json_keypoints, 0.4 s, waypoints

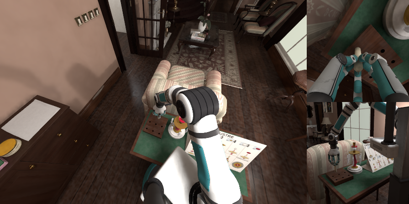R 335 491 881, 1 0 -100, -99 -17 0, 19, tips 0 -14 148, 15 -5 148, 11 15 147, -11 16 148, -17 -5 147. Base. Camera -7 239 1705, 40 38 -83, 69 -73 0
{"arm": {"points": [334.3, 491.1, 1000.6, 354.3, 494.0, 880.6, 315.6, 487.4, 880.5], "thumb": [0.0, -14.5, 147.7], "index": [15.3, -4.8, 147.7], "middle": [11.1, 15.5, 147.1], "ring": [-11.5, 15.7, 147.6], "little": [-17.0, -5.3, 147.1]}, "base": [0.0, 0.0, 0.000]}

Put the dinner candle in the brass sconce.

{"arm": {"points": [334.3, 491.2, 1000.1, 345.8, 492.6, 880.1, 323.9, 488.9, 880.0], "thumb": [0.0, -2.2, 141.1], "index": [-0.3, 0.5, 138.5], "middle": [1.9, 3.3, 138.9], "ring": [-1.6, 1.9, 139.0], "little": [-2.7, -0.9, 139.3]}, "base": [-0.1, -0.1, 0.000]}
